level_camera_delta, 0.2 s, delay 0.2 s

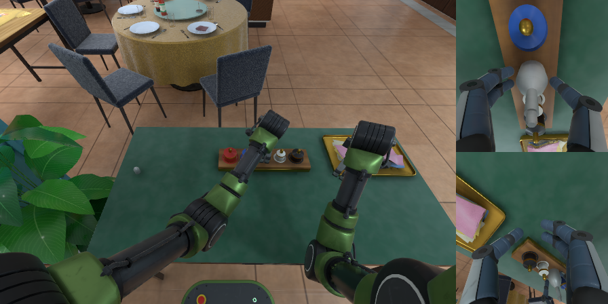R 391 590 379, 0 100 0, -68 0 -74, 28, tips 0 -23 145, 12 22 146, -12 22 147. L 148 661 510, 0 100 0, 17 0 98, 57, tips 0 38 145, 12 -37 147, -12 -37 146. Base. Head 0 52. Camera 727, 0 79 61, 100 0 0

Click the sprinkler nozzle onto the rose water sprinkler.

Rt500500500i500500500m500500500 L475437497500497500501t500500500i500500500m500500500 B500500500
